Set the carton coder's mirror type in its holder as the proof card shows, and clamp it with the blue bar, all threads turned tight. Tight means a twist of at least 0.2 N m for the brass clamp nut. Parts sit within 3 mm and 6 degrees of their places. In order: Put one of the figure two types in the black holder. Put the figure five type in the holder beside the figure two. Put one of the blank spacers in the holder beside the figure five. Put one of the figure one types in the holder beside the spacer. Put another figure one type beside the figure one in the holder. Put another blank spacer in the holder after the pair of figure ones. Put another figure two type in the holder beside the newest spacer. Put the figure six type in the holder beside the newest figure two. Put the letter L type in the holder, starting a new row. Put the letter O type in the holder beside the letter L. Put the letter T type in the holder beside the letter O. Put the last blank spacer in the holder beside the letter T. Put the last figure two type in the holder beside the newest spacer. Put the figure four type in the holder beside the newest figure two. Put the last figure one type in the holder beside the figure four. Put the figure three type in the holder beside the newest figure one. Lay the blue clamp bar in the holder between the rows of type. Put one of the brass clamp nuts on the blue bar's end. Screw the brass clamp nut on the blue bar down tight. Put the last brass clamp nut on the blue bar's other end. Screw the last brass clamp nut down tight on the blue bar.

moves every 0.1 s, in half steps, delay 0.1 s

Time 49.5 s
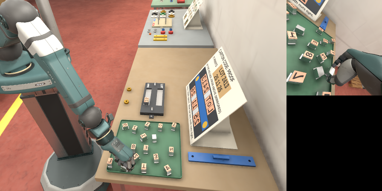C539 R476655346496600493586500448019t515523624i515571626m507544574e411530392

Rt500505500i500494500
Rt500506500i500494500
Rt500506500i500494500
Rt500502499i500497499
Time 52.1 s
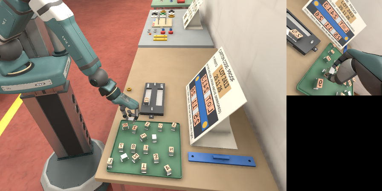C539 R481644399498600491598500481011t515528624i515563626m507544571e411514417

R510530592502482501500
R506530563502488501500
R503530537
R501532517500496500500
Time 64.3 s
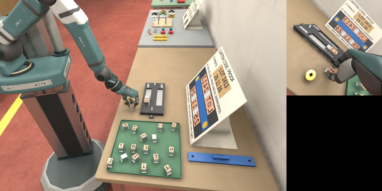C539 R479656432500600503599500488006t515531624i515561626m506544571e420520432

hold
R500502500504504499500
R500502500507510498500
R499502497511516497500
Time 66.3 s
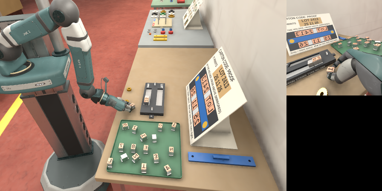C539 R478657431561564547561500420007t516531624i515560626m506544570e429538428

R500500500501500498500
hold
hold
Rt499502500i500498500
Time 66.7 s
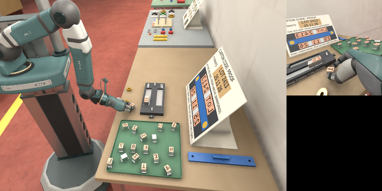C539 R478657431562563547560500420007t516531624i515560626m506544570e430539428

Rt500501500i500499500
Rt500499500i500501500
Rt500497500i499503500
Rt500495500i499505500
Rt500493500i500509499m500500502
Rt500497500i500506499
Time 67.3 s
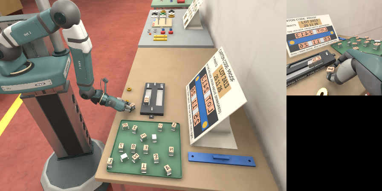C539 R478658431562563547560500420012t516527624i515564626m506544570e430539428

Rm500500502
Rm500500502
R498488499
R500476500497498501500t499498500i500502500
R502470501484490503500m500500501
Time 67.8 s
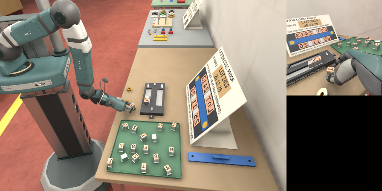C539 R478657431562563547560500420017t516525624i515569625m506544573e429538428

R504470501468482506500
R503478503456472511500
R503488505449468513500
R504494506446464512500
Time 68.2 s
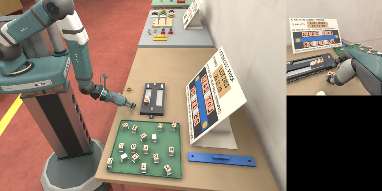C539 R478652431554574541570488429020t515523624i515571625m506544574e426530429

R504496506446462510500
R504496508448462510500
R503496509448462510500
R503496509448460510500
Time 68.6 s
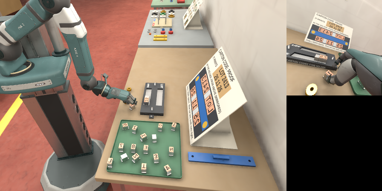C539 R479651432539589521586472458020t515523624i515571625m506544574e423526430

R502498507448460510500
R502500507449460508500
R501500509449458508500
R501500509449458508500
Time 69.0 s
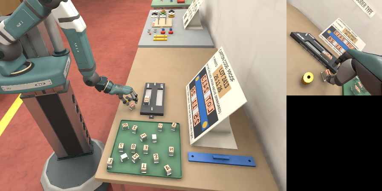C539 R479651432531595496595469495020t515523624i515571625m506544574e421523433

R499500508451458509500
R499500508451458507500
R499502508451458507500
R498504506452458505500
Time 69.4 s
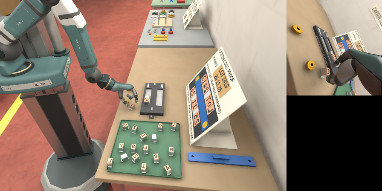C539 R479651433530591471592480534020t515523624i515571625m506544574e420521435

R496506505454460506500
R497514503467470504500
R499524504482484503500
R499524502494494500500
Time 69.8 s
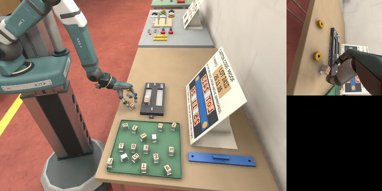C539 R479652433538580454579498561020t515523624i515571625m506544574e421522437

R500516500498498499500t500505500i500496500
hold
R500502500t500505500
Rt500504500i500496500
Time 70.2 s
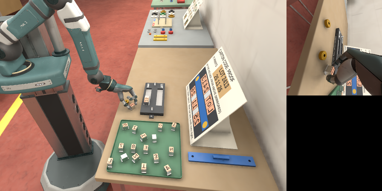C539 R479656433539579452577500563015t515526624i515568625m506544574e423525437

Rt500504500i500496500
Rt500504500i500496500
Rt500501500i500499500
Rt500501499i500498499m500500498
Rt500503499i500496499m500500497
hold
Ri500497500m500500498
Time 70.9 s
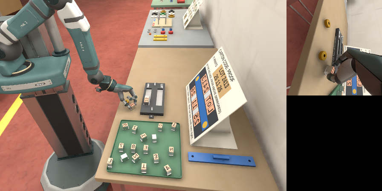C539 R479656433539579452578500563011t515529624i515565625m506544573e423525437

hold
hold
R500500500503502503500
R501502498506506506500
